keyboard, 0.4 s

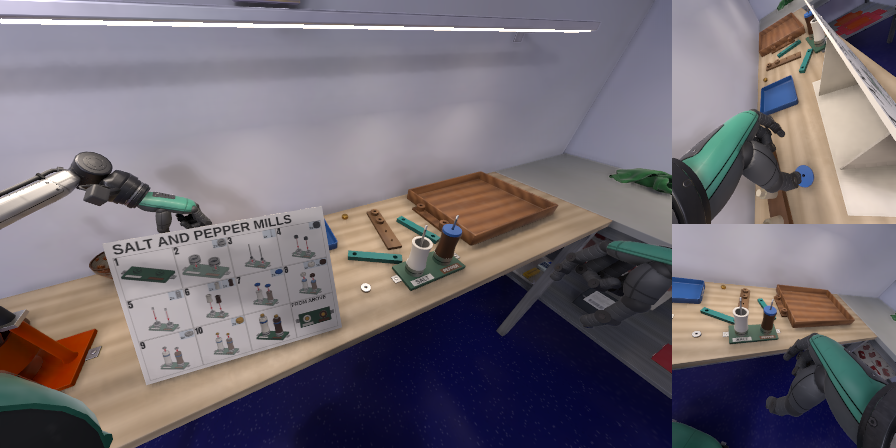R 356 297 206, -33 94 7, 22 0 98, 44, tips 15 7 124, 15 87 125, 6 44 74, -10 40 66, -21 39 59. L -357 359 416, 9 99 -14, -83 0 -56, 41, tips 15 -8 124, 15 -85 126, 6 -43 74, -10 -40 66, -22 -39 59. Base. Camera 507, -1 60 80, 100 2 0

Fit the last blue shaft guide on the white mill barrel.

R> x1 L> a33 f65 w13
